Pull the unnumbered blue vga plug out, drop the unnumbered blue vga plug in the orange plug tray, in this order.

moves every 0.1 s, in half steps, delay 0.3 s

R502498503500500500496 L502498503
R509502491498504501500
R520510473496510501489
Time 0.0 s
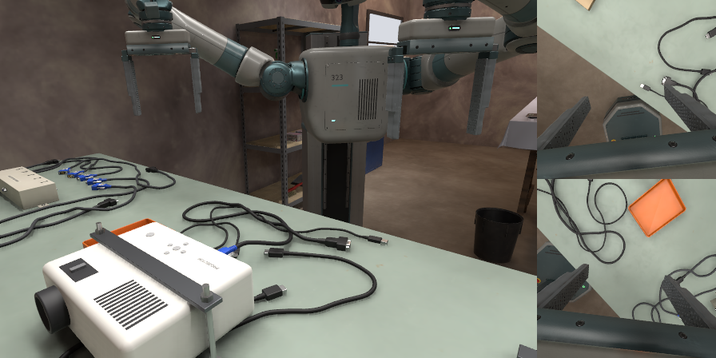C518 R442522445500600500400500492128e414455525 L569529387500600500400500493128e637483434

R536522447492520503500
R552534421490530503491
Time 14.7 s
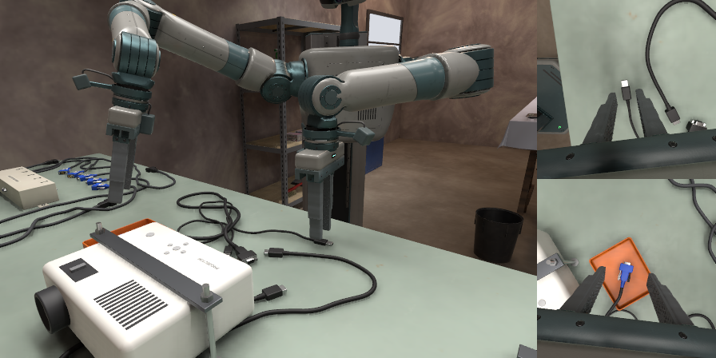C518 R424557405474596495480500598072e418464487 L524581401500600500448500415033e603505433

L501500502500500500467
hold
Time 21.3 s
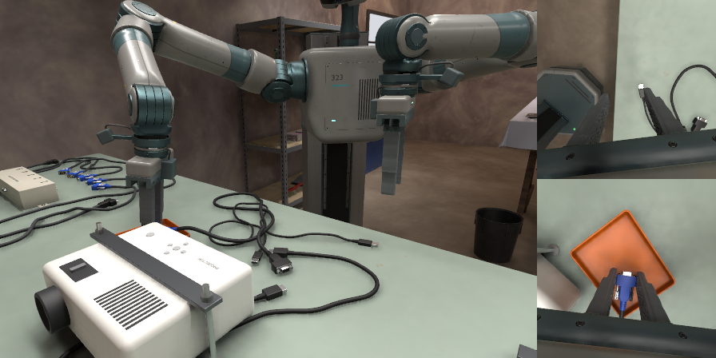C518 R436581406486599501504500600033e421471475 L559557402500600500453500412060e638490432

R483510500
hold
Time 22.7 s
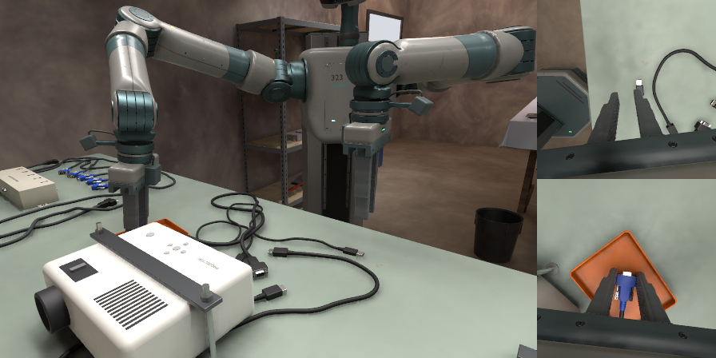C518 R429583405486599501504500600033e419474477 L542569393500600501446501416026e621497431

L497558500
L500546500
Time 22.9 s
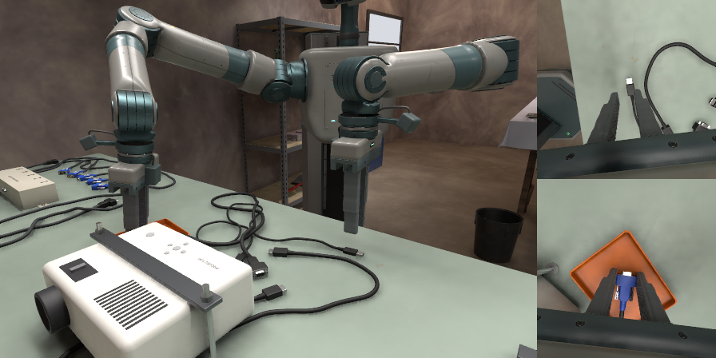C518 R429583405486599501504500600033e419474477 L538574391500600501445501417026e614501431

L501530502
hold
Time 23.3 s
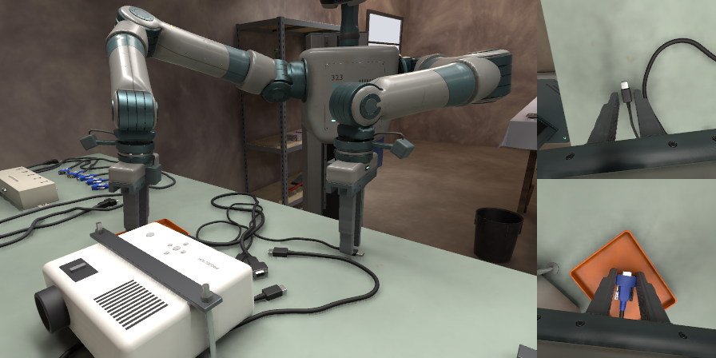C518 R429583405486599501504500600033e419474477 L537584390500600500444500417026e612507431

hold
hold
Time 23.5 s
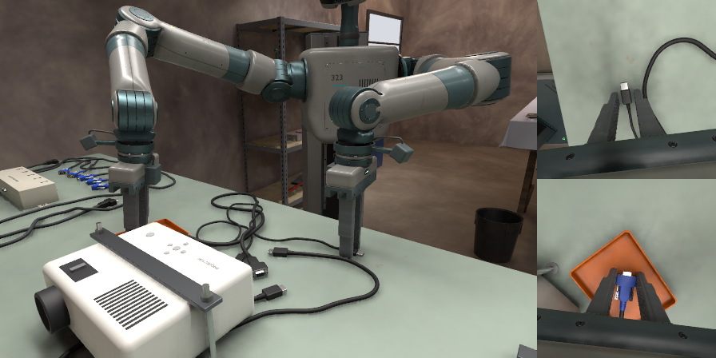C518 R429583405486599501504500600033e419474477 L537585390500600500444500417026e612508431

L501498502
hold
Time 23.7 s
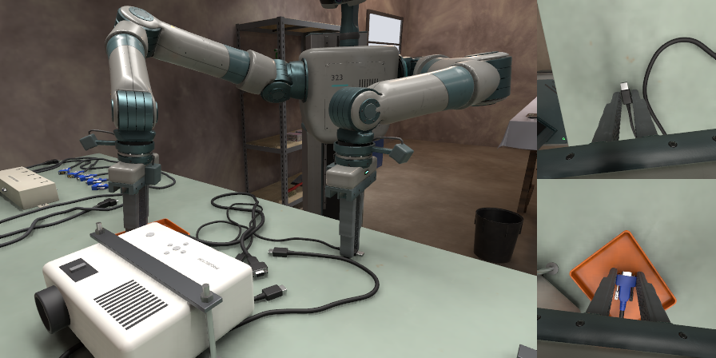C518 R429583405486599501504500600033e419474477 L537585390500600500444500417015e612509431

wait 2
L510490515500494500500
L520484528500486500500
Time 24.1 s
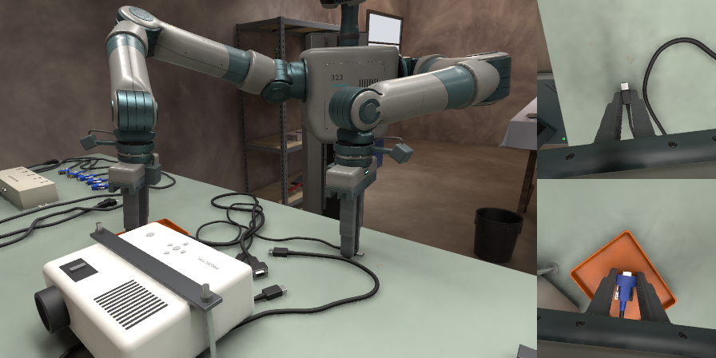C518 R429583405486599501504500600033e419474477 L537585390500600500444500417015e612508431

L529482541498478501500e546480496
L532486548500472500500
L532494548500472500500
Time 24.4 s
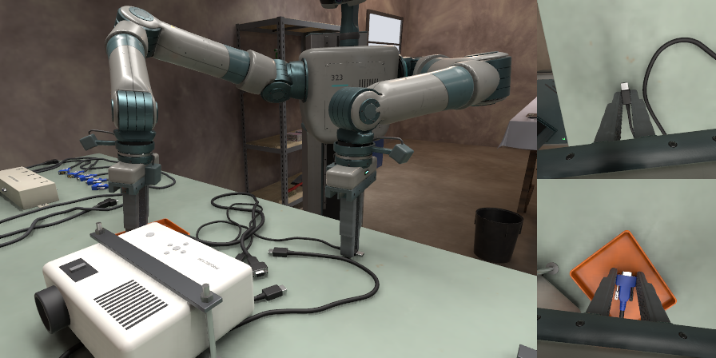C518 R429583405486599501504500600033e419474477 L537585391500600500445500417015e612508431

L528502546502476499500
L525508539502484499500
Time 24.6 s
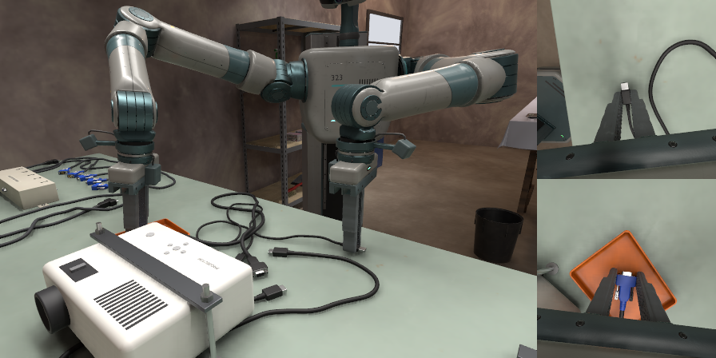C518 R429583405486599501504500600033e419474477 L539584393500600500449500414015e616507431

L521510532
L516508523501496502500
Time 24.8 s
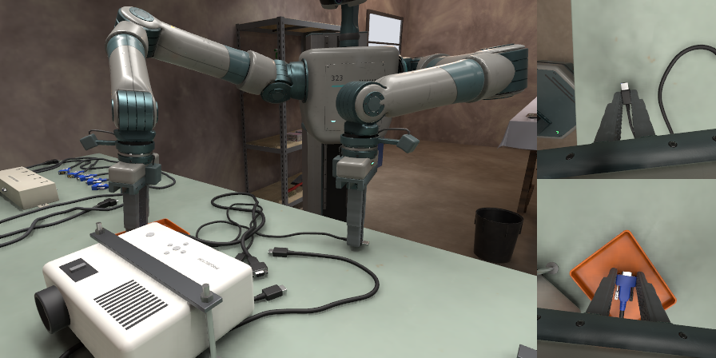C518 R429583405486599501504500600033e419474477 L541583397500600499456499410015e620505430

hold
L505502506
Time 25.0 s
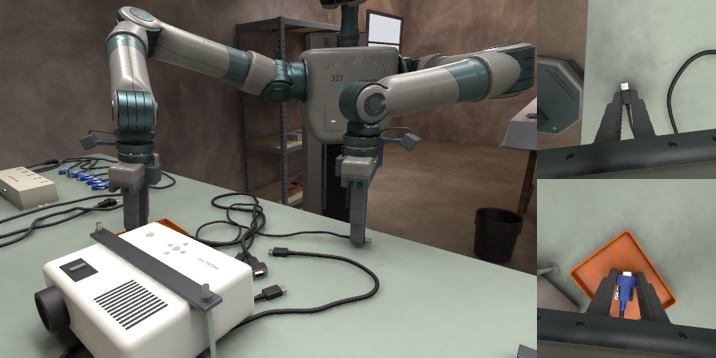C518 R429583405486599501504500600033e419474477 L543584400500600500461500408015e623505430

L502500503500500500500
hold
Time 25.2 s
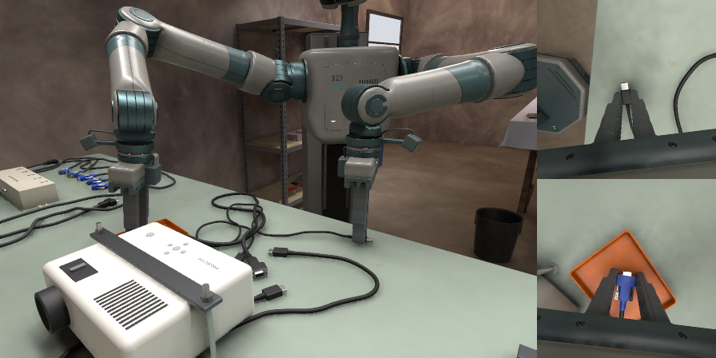C518 R429583405486599501504500600033e419474477 L544585402500600500462500407015e624505430

hold
R502498503500500500521 L502498503500500500515
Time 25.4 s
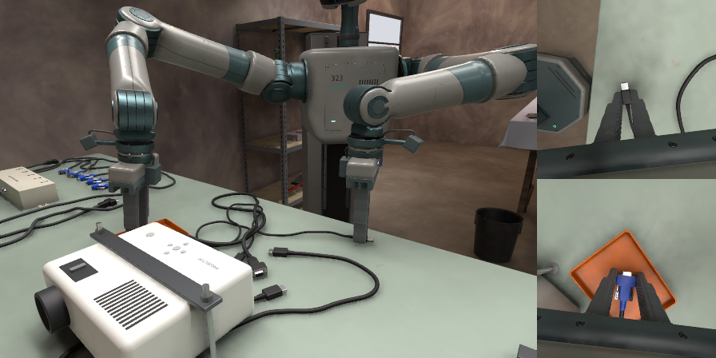C518 R429583405486599501504500600033e419474477 L545585403499600500463500407015e625506430

hold
hold
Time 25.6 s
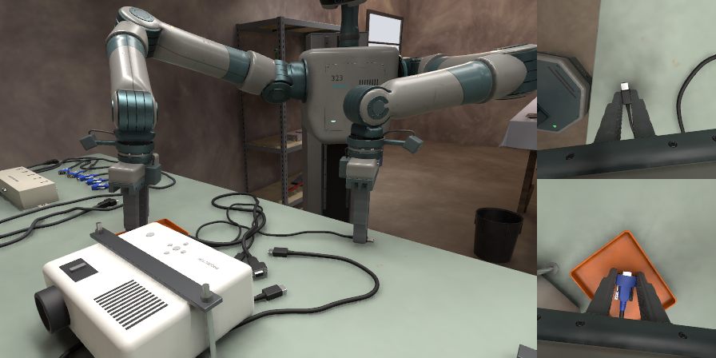C518 R429583405486599501504500600033e419474477 L545585403499600500463500407015e625506430

L501498502
R501494502 L501494502500500500503
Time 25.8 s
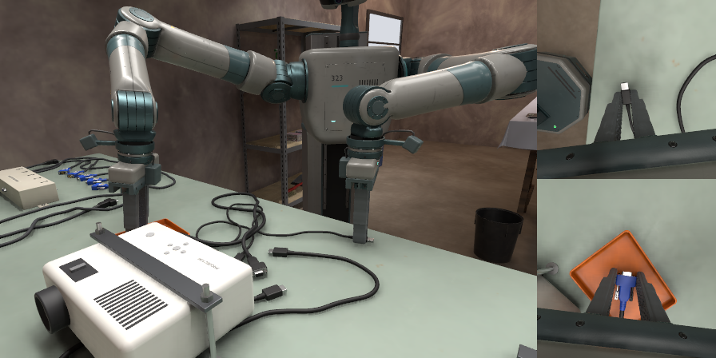C518 R429583405486599501504500600038e419474477 L545585403500600500463500407026e625506430

R501480502 L501480502
R501462502498500501503 L501462502500500500507
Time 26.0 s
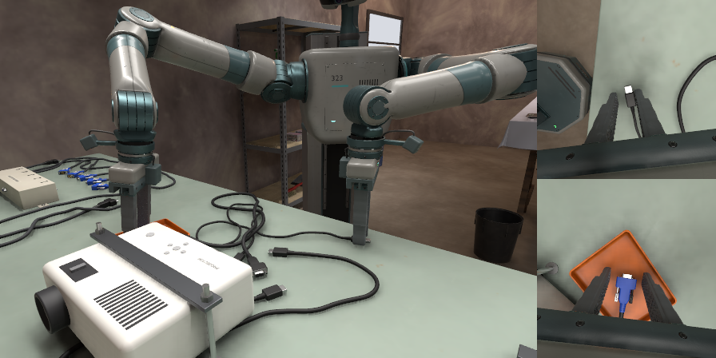C518 R429583405486599501504500600054e419474477 L545585403500600500463500407030e625506430

R502436503 L504436502
R505414504500500500509 L507414503500500500513
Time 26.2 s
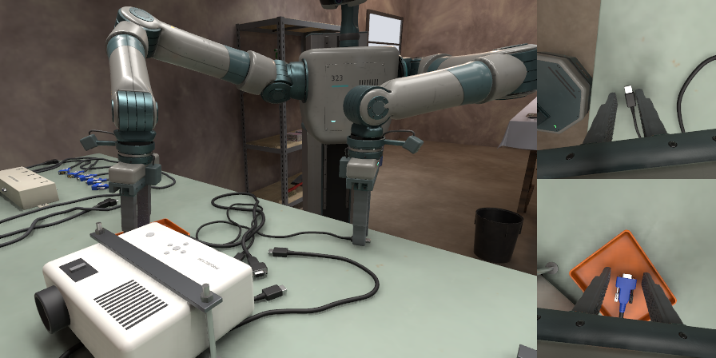C518 R429583405486599501504500600054e419474477 L545585403500600500463500407033e625506430

R507400503 L512400503
R510394503500500500506 L515396504500500500507
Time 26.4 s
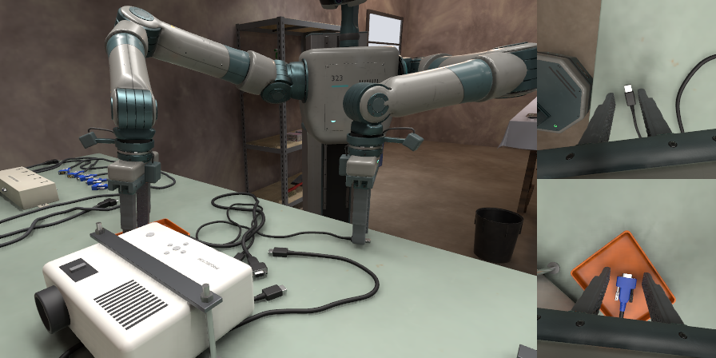C518 R429581405486599501504500600057e419474477 L545583403500600500463500407040e625504430

R510404503 L517404503
R508418501 L515420504
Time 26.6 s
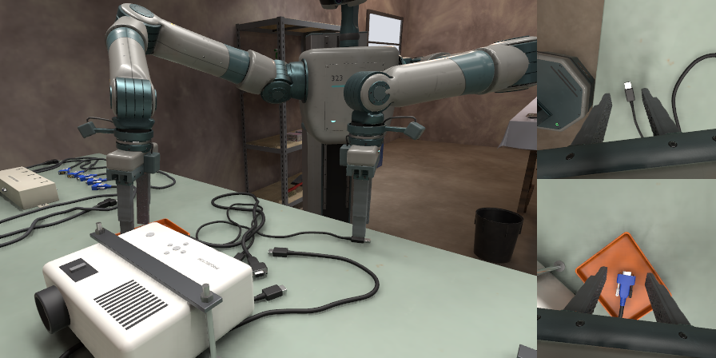C518 R429576405486599500504500600066e419471480 L545577403500600500463500407053e626501430

R507446503 L511446502
R504470502
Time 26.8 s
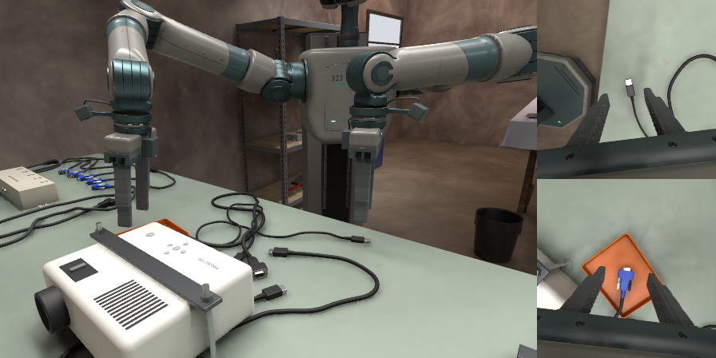C518 R430568405486599500504500600072e419468482 L546569403500600500463500407060e627496431

hold
hold
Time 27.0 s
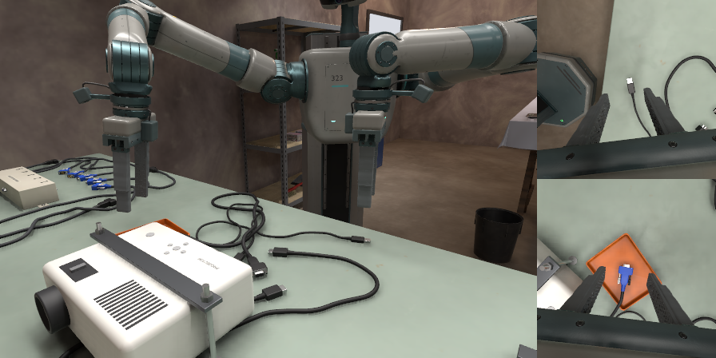C518 R430561405486599500504501600072e420466483 L547562403500600500463500407060e628492431

hold
hold
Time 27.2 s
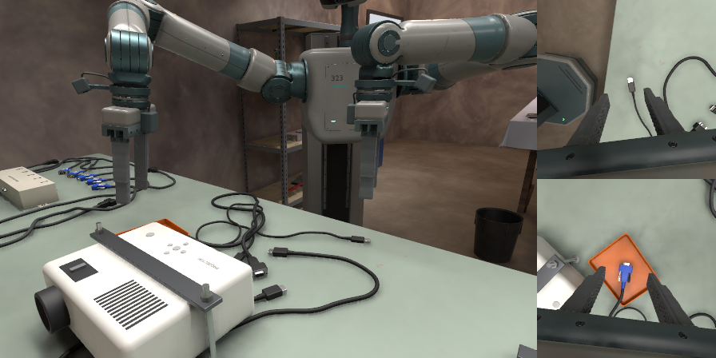C518 R431558405486599500504500600072e420464484 L548559403500600500463500407060e628491432

L502498503
hold
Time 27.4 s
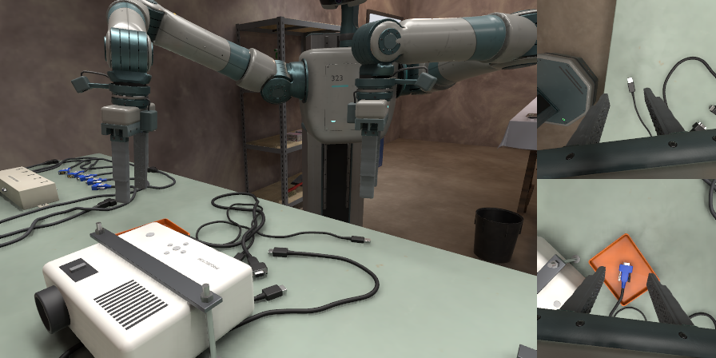C518 R431557405486599500504500600072e420464484 L548559403500600500463500407060e628491432

hold
hold
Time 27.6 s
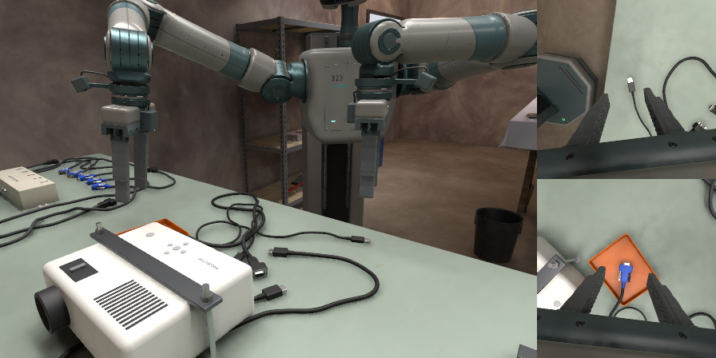C518 R431557405486599500504500600072e420464484 L548559403500600500463500407060e628490432

hold
hold
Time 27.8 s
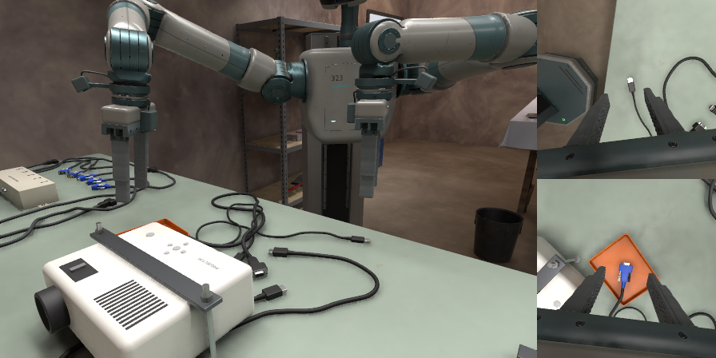C518 R431557405486599500504500600072e420464484 L548559403500600500463500407060e628490432

hold
hold
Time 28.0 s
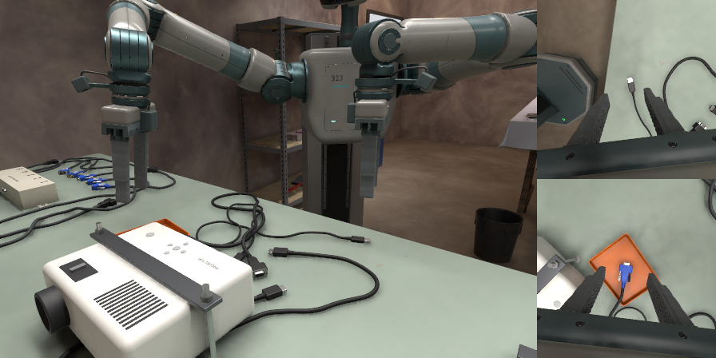C518 R431557405486599500504500600072e420464484 L548559403500600500463500407060e629490432

done
